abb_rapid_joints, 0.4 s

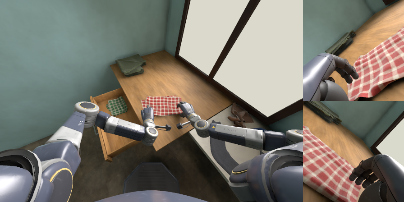R joints 66 70 -134 104 -35 -40 113, 500 -202 795, 45 9 -89, 87 17 46, 42, tips 15 19 124, 21 75 125, 4 75 125, -12 76 121, -27 78 110. L joints 13 59 -120 96 -8 -93 115, 469 11 795, 46 4 -89, -89 -8 -46, 42, tips 15 -18 124, 24 -75 125, 6 -75 125, -10 -40 66, -21 -39 60. Torso joints 553. Base. Head 0 52. Camera 109 -1 1408, 61 0 -79, 0 -100 0
T_ROB_R: MoveAbsJ [66.4,69.6,-134.1,103.7,-35.4,-40.3,112.6], vmax, fine, tool0;
T_ROB_R: g_MoveTo 41.7;
T_ROB_R: Set_thumb [15.1,18.5,124.3];
T_ROB_R: Set_index [21.0,75.3,125.4];
T_ROB_R: Set_middle [4.2,75.2,124.9];
T_ROB_R: Set_ring [-12.2,75.6,121.4];
T_ROB_R: Set_little [-27.0,77.7,109.6];
T_ROB_L: MoveAbsJ [13.2,58.6,-119.8,96.2,-8.4,-92.7,115.4], vmax, fine, tool0;
T_ROB_L: g_MoveTo 41.9;
T_ROB_L: Set_thumb [15.0,-18.4,124.4];
T_ROB_L: Set_index [23.5,-75.3,125.3];
T_ROB_L: Set_middle [6.3,-75.3,125.0];
T_ROB_L: Set_ring [-9.8,-40.1,66.1];
T_ROB_L: Set_little [-21.4,-39.0,59.8];
Set_torso [553.5];
Set_base [0.0,0.0,0.0];
Set_head [0.1,51.9];

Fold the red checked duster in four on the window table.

T_ROB_R: MoveAbsJ [68.0,76.2,-134.8,109.2,-30.4,-37.6,110.3], vmax, fine, tool0;
T_ROB_R: g_MoveTo 42.1;
T_ROB_R: Set_thumb [15.1,18.1,124.3];
T_ROB_R: Set_index [21.0,75.7,124.9];
T_ROB_R: Set_middle [4.1,75.7,124.9];
T_ROB_R: Set_ring [-12.2,75.7,121.4];
T_ROB_R: Set_little [-27.0,77.9,109.6];
T_ROB_L: MoveAbsJ [17.1,61.5,-120.2,103.5,-6.2,-91.3,111.6], vmax, fine, tool0;
T_ROB_L: g_MoveTo 42.6;
T_ROB_L: Set_thumb [15.0,-18.3,124.4];
T_ROB_L: Set_index [23.9,-74.6,125.4];
T_ROB_L: Set_middle [6.2,-75.6,124.9];
T_ROB_L: Set_ring [-9.9,-40.2,65.7];
T_ROB_L: Set_little [-21.1,-38.8,59.1];
